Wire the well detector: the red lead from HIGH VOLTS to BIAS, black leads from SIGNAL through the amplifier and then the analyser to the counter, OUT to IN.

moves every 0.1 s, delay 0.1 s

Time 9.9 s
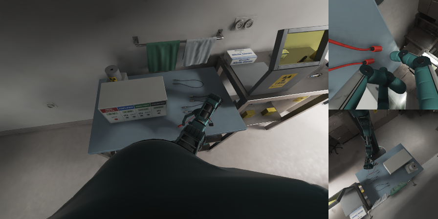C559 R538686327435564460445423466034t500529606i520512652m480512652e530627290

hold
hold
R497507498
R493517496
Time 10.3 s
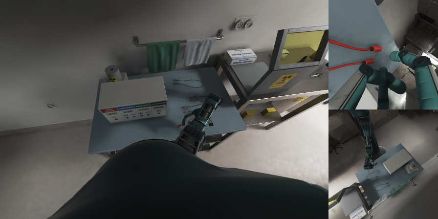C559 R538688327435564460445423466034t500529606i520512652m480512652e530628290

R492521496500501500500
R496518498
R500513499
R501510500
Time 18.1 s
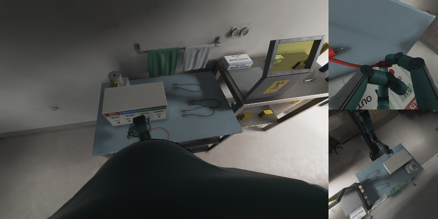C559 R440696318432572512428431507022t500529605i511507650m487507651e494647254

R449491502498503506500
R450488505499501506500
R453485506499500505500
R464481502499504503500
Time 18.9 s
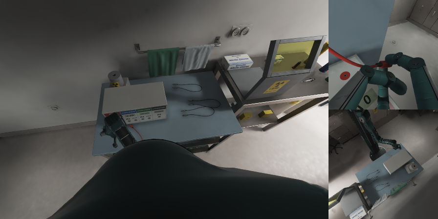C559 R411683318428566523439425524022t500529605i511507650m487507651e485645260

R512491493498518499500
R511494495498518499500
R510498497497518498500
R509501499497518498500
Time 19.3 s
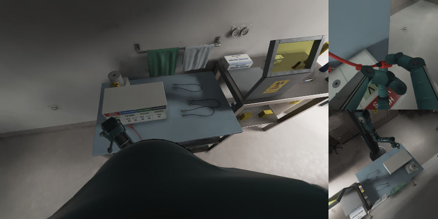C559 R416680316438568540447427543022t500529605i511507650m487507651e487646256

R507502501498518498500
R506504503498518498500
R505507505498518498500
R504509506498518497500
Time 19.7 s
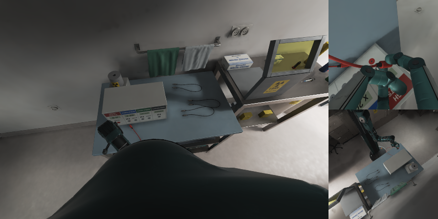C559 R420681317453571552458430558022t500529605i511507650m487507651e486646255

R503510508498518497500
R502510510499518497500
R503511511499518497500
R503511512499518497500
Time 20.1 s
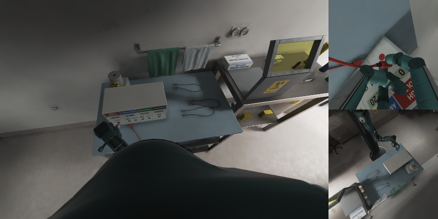C559 R422686321473574561473433569022t500529605i511507650m487507651e482645258

R503510511499516497500
R501506506499510499500
hold
hold
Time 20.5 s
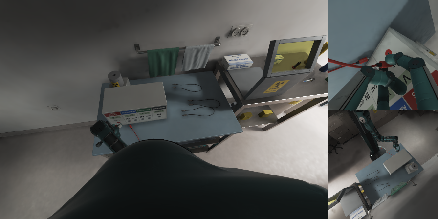C559 R423689325487576564486435575022t500529605i511507650m487507651e479644260

R501499500
hold
R500500500
hold
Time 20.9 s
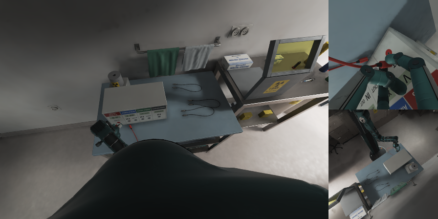C559 R423689325487576564485435575022t500529605i511507650m487507651e479644260

hold
R500507501499500499500
R500513502498501499500
R499514505498501500500
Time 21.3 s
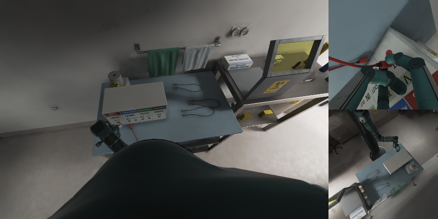C559 R423691325488577563485436575022t500529605i511507650m487507651e478643261

R499513506498501500500
R499511507
R499509506499501500500
R499506505
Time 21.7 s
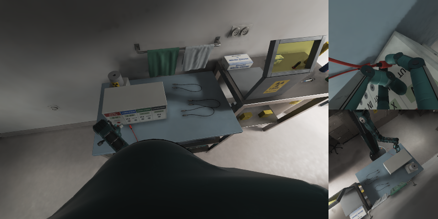C559 R422697328489578561486438577022t500529605i511507650m487507651e476642263

R500504503499500500500
R500502502
hold
hold
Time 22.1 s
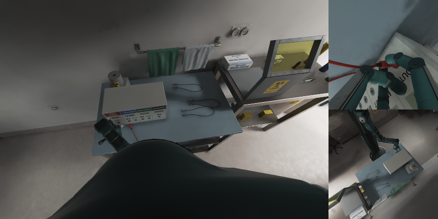C559 R422699329489579560486439578022t500529605i511507650m487507651e476642264

hold
R499499501500501500500
R499499503
R499499504
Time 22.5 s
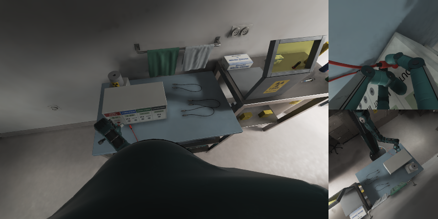C559 R422698330489579561487439578022t500529605i511507650m487507651e475642265

R499500505
R499500506
R499500506
R499499508
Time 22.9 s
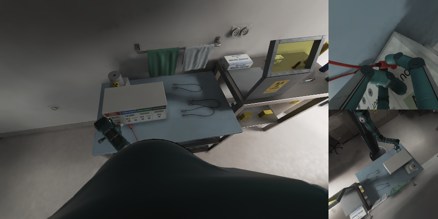C559 R422699331490579560487439578022t500529605i511506649m487508651e474641266

R498499510
R498499510
hold
hold
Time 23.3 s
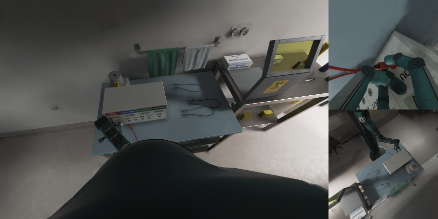C559 R422699332490579560487439578021t500529605i509505648m486508651e474641268

hold
R496499508501500500500
hold
hold
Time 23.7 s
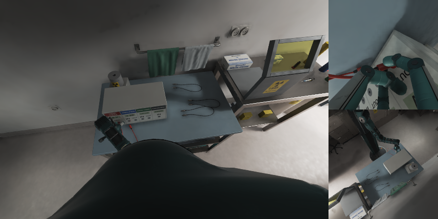C559 R422699333490579560486439578021t500529605i506503646m483510652e473640268

Rt500500502i491495495
R499499505i493496496m523486486
R499499506i495497497m524486485
R499499506i495497498m524485485
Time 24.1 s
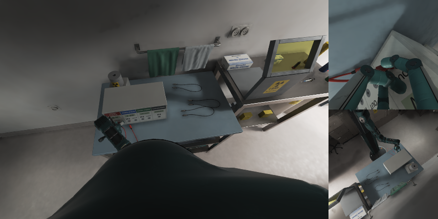C559 R421699333490579560486439578020t500529607i503502644m481511653e473640268

Rt500500498i496498499m524485485
Ri497498500m524484486
hold
hold
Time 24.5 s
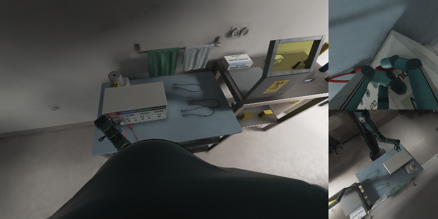C559 R422699333490579560486439578020t500529605i503502644m481511653e473640268

hold
R498499507
R498499509
R498499509
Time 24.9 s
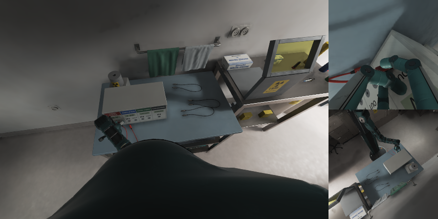C559 R421699334490579560486439578020t500530605i502501644m480511653e473640269

R497499511
hold
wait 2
R497499512
R497499513
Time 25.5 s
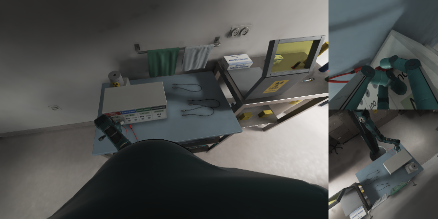C559 R421699335491580560486439578020t500529605i502501644m480511653e472640270

R497499514
Rt500500501
hold
hold
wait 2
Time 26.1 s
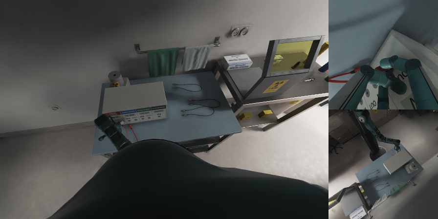C559 R421699335491580560486440578020t500529606i502501644m480511653e472640270

R497499515
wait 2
R498499508
R499499502
R499499501
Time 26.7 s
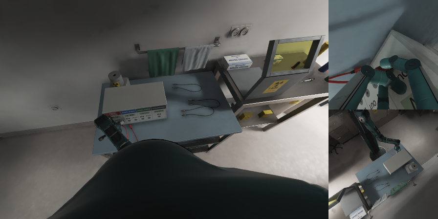C559 R421699334491579560487439578020t500530606i502501644m480511653e473640269

Rt500500501
hold
hold
Ri497498499
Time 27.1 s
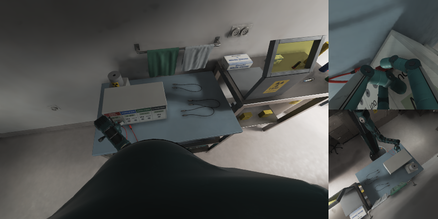C559 R421698333490579560486439578020t500530607i503501645m481511654e473640268

Rt500500498i514508505m507496498
Rm510494497
Ri515508506m513492495
Ri516509505m514492494
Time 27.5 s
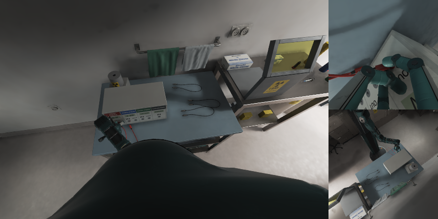C559 R421698333490579561487439578025t500530605i515509649m487507652e473640268

Rt500500501i516509504m508495496
Ri512507502m500500499
Rt500500502i506504501m490506503
Ri498499500m490506504
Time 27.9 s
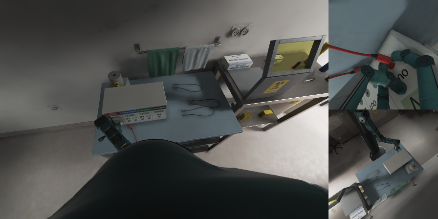C559 R421698333490579560486439578028t500530606i525514652m493504649e473640268

Rm493504503
hold
hold
hold
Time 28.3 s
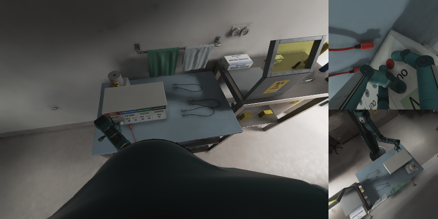C559 R421698334490579561487439578032t500530607i522513651m485509652e473640268

Ri499500500
R502495493
R506486480500499501500
R514480471502496502500
R526478470504491503500
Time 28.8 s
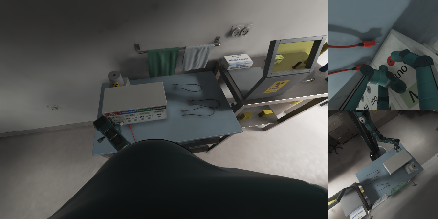C559 R423694328488579561486438577032t500530607i521512651m485509652e479643261

R535488479505488503500
R537507494507486501500
R530519507508488500500
R519522514507491501500
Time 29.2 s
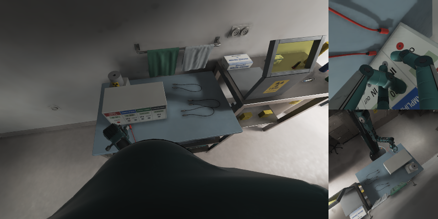C559 R437692322474573564475431568032t500530607i521512651m485509652e493648250

R511520517507494502500
R507515516506497502500
R504508511504499502500
R502503505502500501500
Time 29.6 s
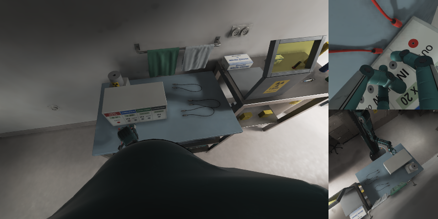C559 R441700330467565568472424559032t500530607i521512651m485509652e496648248

R501501501501500500500
hold
hold
Ri501500502m495503501
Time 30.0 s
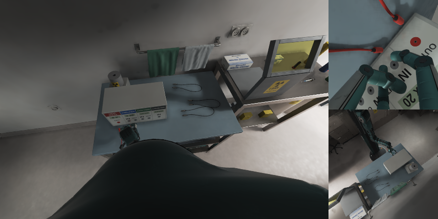C559 R442700330467564569472423558032t500530607i521512651m485509652e496648248

Ri500500501m495503500
Ri499499501
hold
hold
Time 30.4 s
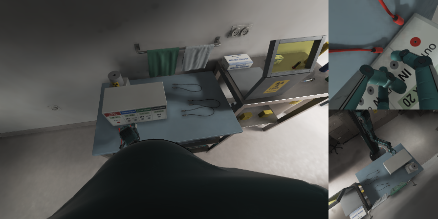C559 R442700330467564569472423558035t500530607i521512653m480512652e496648248

hold
hold
hold
hold
R497510506500501500500
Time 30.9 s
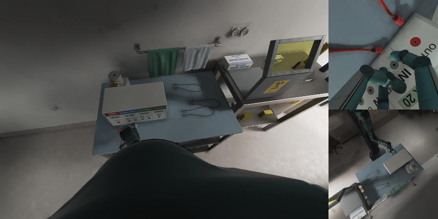C559 R441700330467564569472423558035t500530607i521512653m480512652e496648248

R495519511
R497519509500501500500
R499515503
R500511500
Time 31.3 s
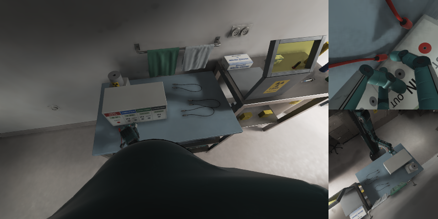C559 R440708333468564570473423558035t500530607i521512653m480512652e494647251

R500508500
R500505500
R500503500
hold
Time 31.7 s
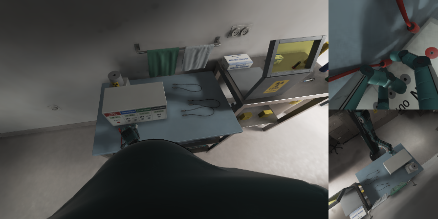C559 R440710333468564570473423558035t500530606i521512653m480512652e493647252

hold
Ri492495500m509495500
Ri482490491m518490490
Ri482489490m518489490
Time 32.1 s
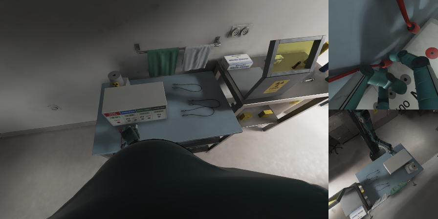C559 R440710333468564570473423558026t500530606i515509652m486508651e493647252

Ri482490489m518490489
Ri482490488m517490488
hold
hold
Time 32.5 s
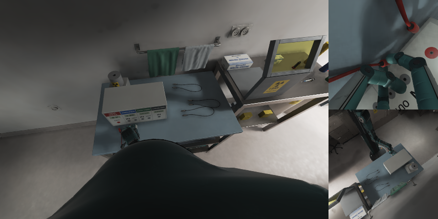C559 R440710333467564570473423558022t500530607i513507650m489506649e493647252

Rt500500499
Rt500500498
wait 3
R500498499
R501493499
R500487500
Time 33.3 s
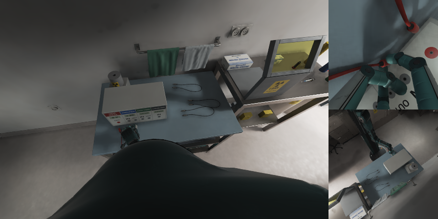C559 R440709333468564570473423558022t500530605i513507650m489506649e494647251

R500485500
R500485500
R500487500
R500491500
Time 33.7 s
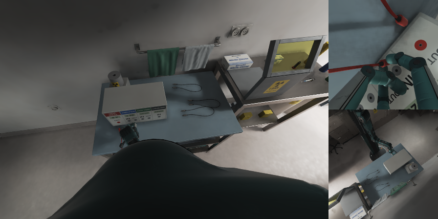C559 R440702333468564570473423558022t500530605i513507650m489506649e494647251

R500494500
hold
R500499500
hold
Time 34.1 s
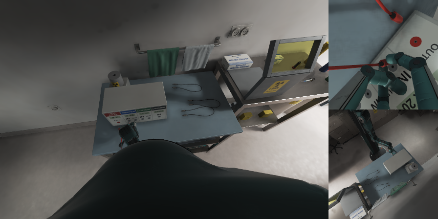C559 R440701333468564570473423558022t500530605i513507650m489506649e494647251

hold
R496484491500502501500
R492469482500505501500
R487469475499509501500
R482477474499512500500
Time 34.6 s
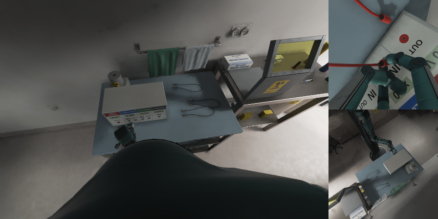C559 R436690325474565572480424561021t500529605i513507650m489506649e495648248

R475490485500511499500
R469501500500508499500
R472504507499505499500
R480501507500503500500
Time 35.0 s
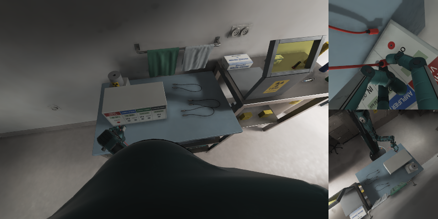C559 R426689323483565574485424563022t500530605i513507650m489506649e486646253

R490500503
hold
hold
hold
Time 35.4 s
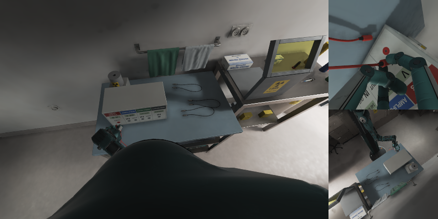C559 R423689324484565575487424563022t500530605i513507650m489506649e484646255

hold
R500507502
R500513503
R500515504
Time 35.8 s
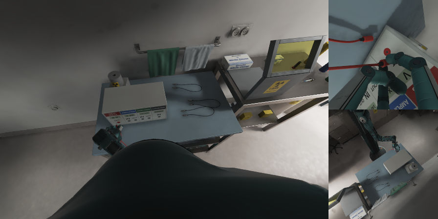C559 R423692325484565574486424563022t500530605i513507650m489506649e484646255

R500514506500501500500
R499511508
R499509508
R499506506501500500500
